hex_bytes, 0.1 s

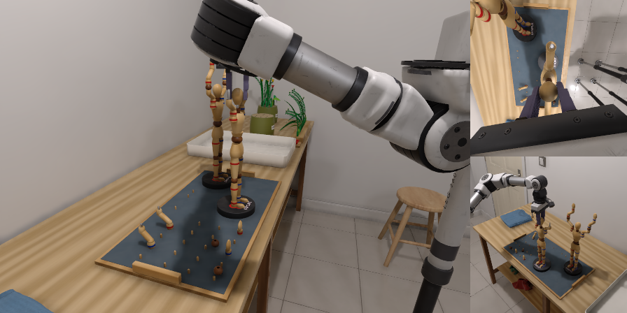R 8 112 816, 2 100 2, 100 -1 -6, 32. Base. Camera 486, 0 34 94, 100 -1 0

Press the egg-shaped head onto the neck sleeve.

7FF80A823800800800FFF800800800
